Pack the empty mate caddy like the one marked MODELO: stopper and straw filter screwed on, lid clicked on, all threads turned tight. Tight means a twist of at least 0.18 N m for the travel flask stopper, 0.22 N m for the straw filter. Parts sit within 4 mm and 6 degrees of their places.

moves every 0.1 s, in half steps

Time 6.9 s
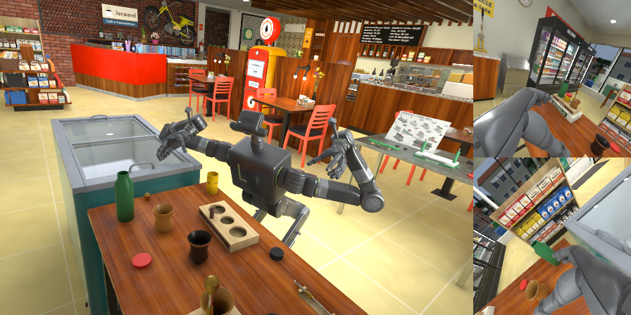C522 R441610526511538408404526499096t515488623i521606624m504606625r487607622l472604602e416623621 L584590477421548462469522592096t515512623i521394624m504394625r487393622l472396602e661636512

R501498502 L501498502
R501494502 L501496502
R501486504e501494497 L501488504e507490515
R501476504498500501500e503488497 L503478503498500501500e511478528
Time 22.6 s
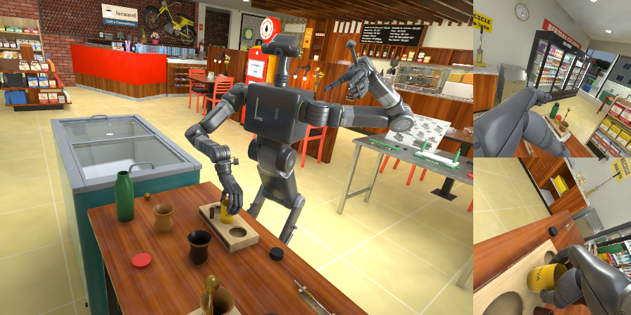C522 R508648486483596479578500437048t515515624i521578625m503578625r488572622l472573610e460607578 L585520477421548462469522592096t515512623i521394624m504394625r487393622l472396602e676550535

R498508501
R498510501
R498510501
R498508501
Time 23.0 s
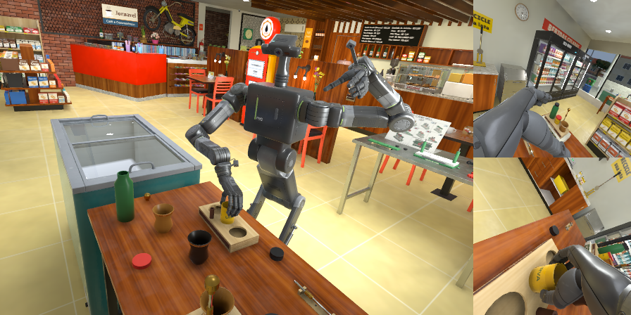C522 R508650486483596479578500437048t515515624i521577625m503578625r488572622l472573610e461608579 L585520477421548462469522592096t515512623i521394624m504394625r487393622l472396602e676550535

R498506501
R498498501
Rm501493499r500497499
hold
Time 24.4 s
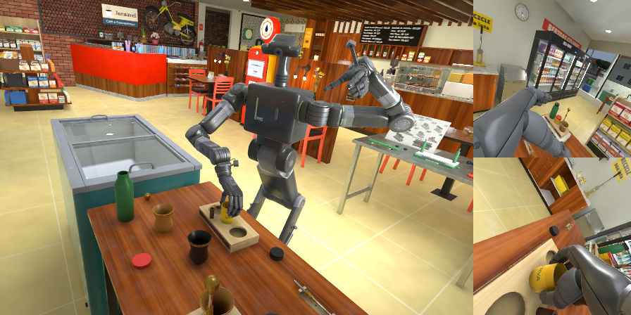C522 R508650486483596479578500437053t515512625i521580625m504581626r487573622l472575610e461608579 L585520477421548462469522592096t515512623i521394624m504394625r487393622l472396602e676550535

Rt500490500i500511500m500510500r500515500l500514499
Rt500489500i500511500m500511500r500516500l500514498
Rr500512500l501509498
Rt500497500
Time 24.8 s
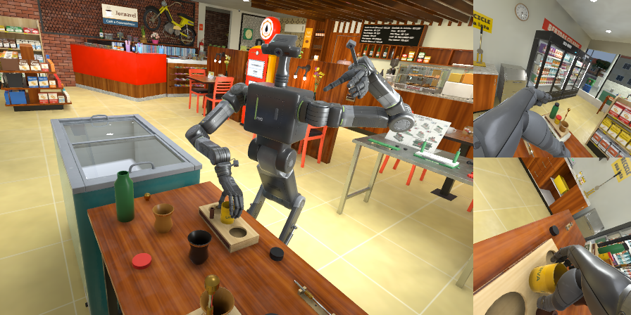C522 R508650486483596479578500437077t515501625i521592625m504593626r487591622l472591608e461608579 L585520477421548462469522592096t515512623i521394624m504394625r487393622l472396602e676550535

hold
Rl500501500
hold
Rl499502499
R498500501
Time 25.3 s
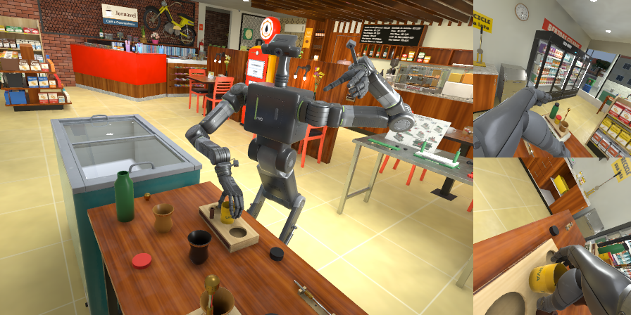C522 R508650486483596479578500437078t515500625i521593625m504594626r487593622l473593608e461608579 L585520477421548462469522592096t515512623i521394624m504394625r487393622l472396602e676550535

R498498501
R499486504
R502472506
R505454509
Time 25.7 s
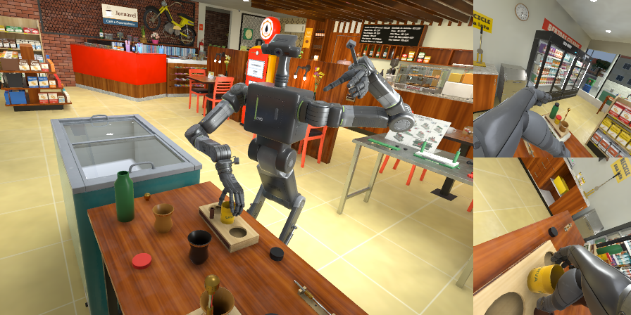C522 R508648487483596479578500437078t515500625i521593625m504594626r487593622l473592608e460607579 L585520477421548462469522592096t515512623i521394624m504394625r487393622l472396602e676550535

R505440509
R495426497500502500500
R481424479502506499500
R465446456502508499500
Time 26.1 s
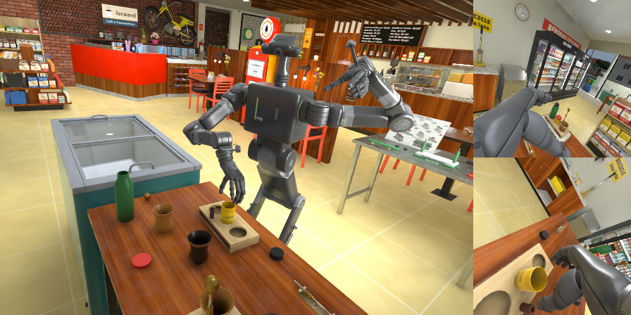C522 R507632485483596480576500435078t515500625i521593625m504594626r487593622l473592608e458602575 L585520478421548462469522592096t515512623i521394624m504394625r487393622l472396602e676550535

R452476442500508500500
R456512449500508500500
R467532462500506500500
R478536478
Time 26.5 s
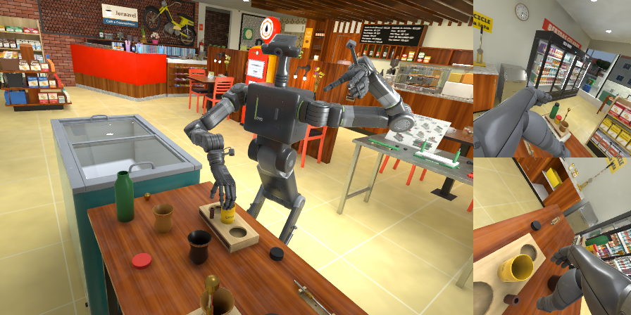C522 R499635475482597481573501431078t515500625i521593625m504594626r487593622l473592608e461599570 L585520477421548462469522592096t515512623i521394624m504394625r487393622l472396602e676550535

R485526486498502501500
hold
hold
hold
hold
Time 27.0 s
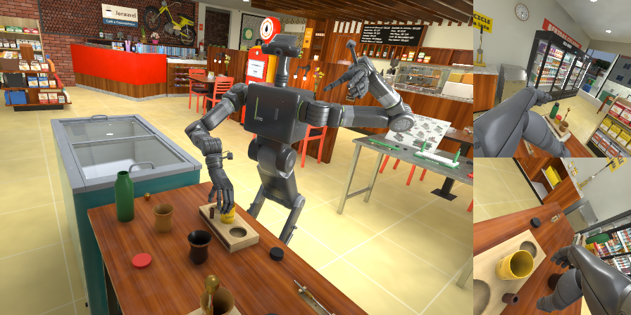C522 R498637474481596481572500431078t515500625i521593625m504594626r487593622l473592608e462600570 L585520477421548462469522592096t515512623i521394624m504394625r487393622l472396602e676550535

hold
R499500503
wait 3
B502503501
B507511503
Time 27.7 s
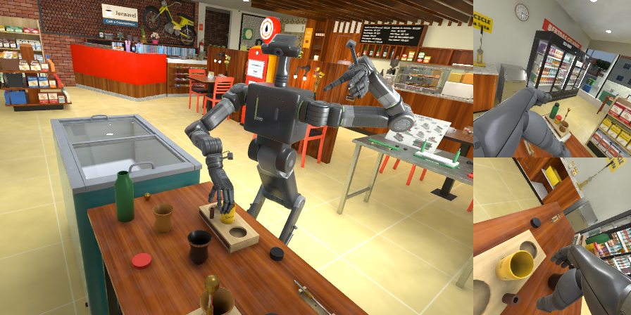C522 R498637473481596481572500431078t515500625i521593625m504594626r487593622l473592608e462600570 L585520477421548462469522592096t515512623i521394624m504394625r487393622l472396602e676550535

B514522505
B520533508
B525542510
B529548512
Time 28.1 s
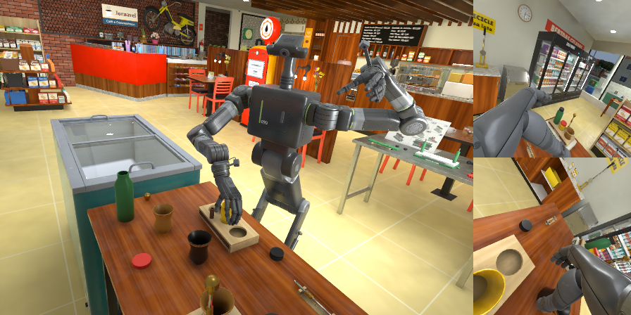C522 R507637455482596480574500433078t515500625i521593625m504594626r487593622l473592608e468600553 L594520461422548460466522592096t515512623i521394624m504394625r487393622l472396602e682550523

B531551512
B531552512
B529549512
B527546512
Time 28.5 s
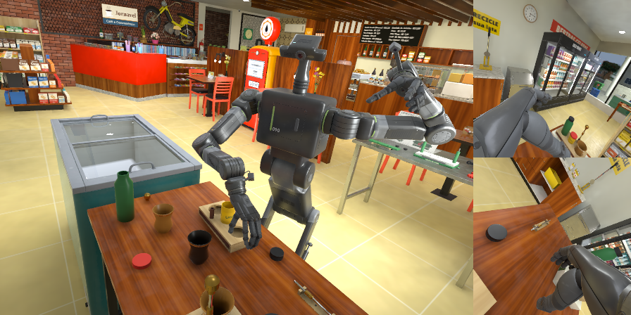C522 R521637428482596480577501436078t515500625i521593625m504594626r487593622l473592608e478600525 L608520437424548457463522590096t515512623i521394624m504394625r487393622l472396602e694550503

B524539510
B519531507
B512520505
B506509502
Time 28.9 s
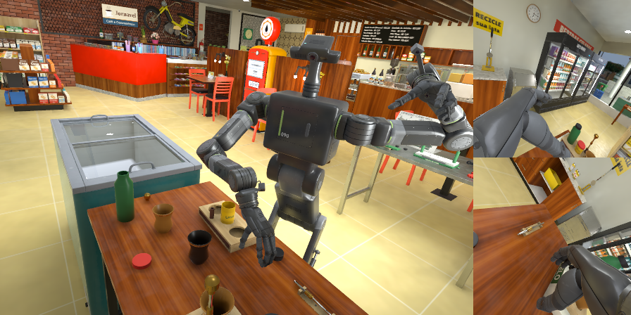C522 R529638414483596480578501437078t515500625i521593625m504594626r487593622l473592608e484600509 L616521424425548456461522590096t515512623i521394624m504394625r487393622l472396602e701550491

hold
hold
hold
hold
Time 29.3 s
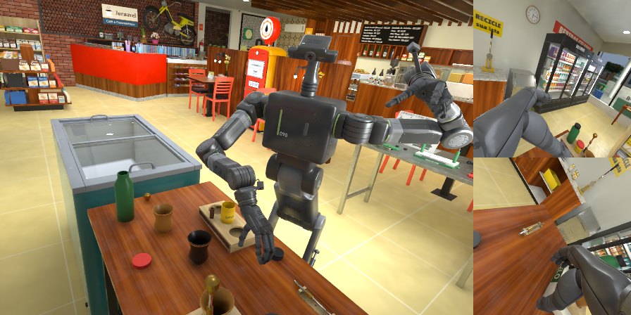C522 R528637416483596479578500437078t515500625i521593625m504594626r487593622l473592608e484600508 L614520427425548455461523589096t515512623i521394624m504394625r487393622l472396602e701550491

hold
hold
hold
hold
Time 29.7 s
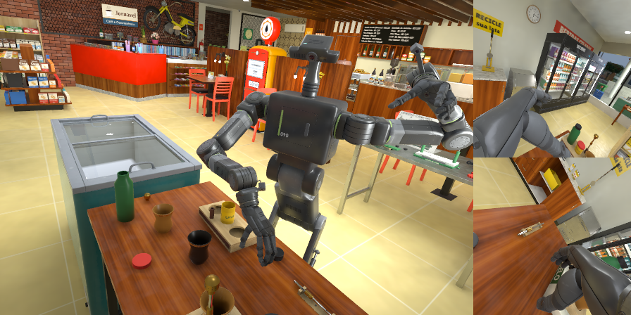C522 R529637414483596479578500437078t515500625i521593625m504594626r487593622l473592608e485600508 L616520425425548455461522589096t515512623i521394624m504394625r487393622l472396602e701550491

hold
hold
R481492527489502487500t500498500i500503500m500502500r500503500l499505498 L495526485499508492500t500496501i500504501m500504500r500505500l500503502
R464484558477506474500 L490556468500514485500t500490501i500510501m500510500r500510500l500507504
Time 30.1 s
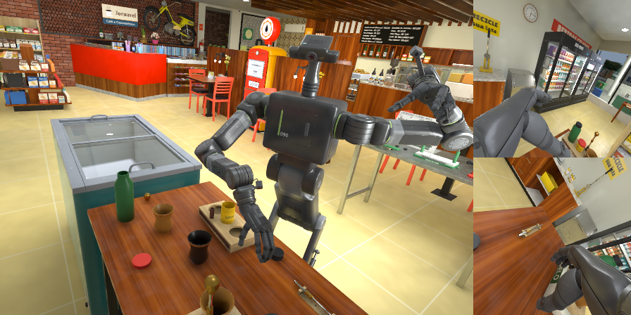C522 R527636418489596475577492436081t515499625i521595625m504595626r487595622l472593608e483601511 L615524423425551458466524591096t515509624i521397625m504396625r488397622l472397603e702551491

R446480582470508465500 L483576459498520480500t500489501i500512501m500512500r500512500l500509504
R439476593466510460500 L481586454497522476500t500487500i500512500m500512500r500512500l501509504
R439476597463510457500l500502499 L482592451498522475500t500488500i500511500m500512500r500512500l501508503
R442478596464508459500e465522660 L484592450498522475500t500488500i500511500m500512500r500512500l500509502
